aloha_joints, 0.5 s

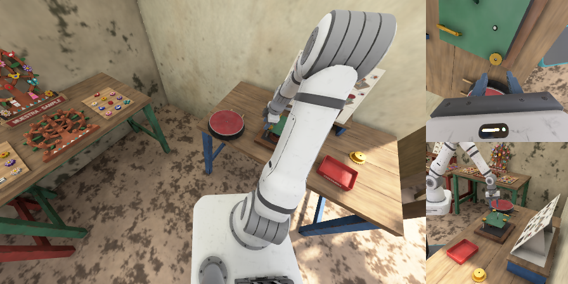R joints 22 26 116 8 30 72, 535 -170 148, 18 1 -98, -97 18 -17, 42. Torso joints 539. Base. Camera -4 147 740, 58 -2 -81, -4 -100 0
[0.376, 0.448, 2.019, 0.147, 0.516, 1.250, 0.38, 0.539, 0.000, 0.000, 0.000]

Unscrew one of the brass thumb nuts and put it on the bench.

[0.413, 0.517, 1.852, 0.003, 0.773, 1.206, 0.38, 0.539, 0.000, 0.000, 0.000]
